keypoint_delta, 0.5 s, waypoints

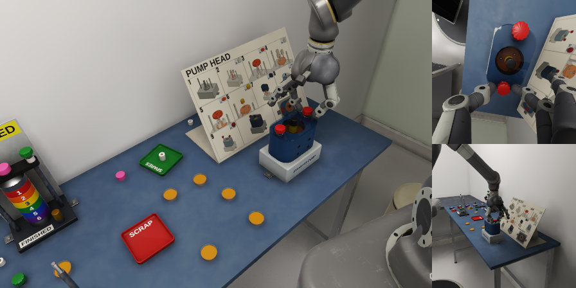R 219 530 705, -3 100 2, -77 -4 64, 31, tips 0 -29 176, 30 97 175, 0 26 179, -30 96 175. Base. Camera 703, -5 68 74, 100 7 0

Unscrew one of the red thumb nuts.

R496500498460501481555501526t500499500i500526483m500502500r500527483 B500500500
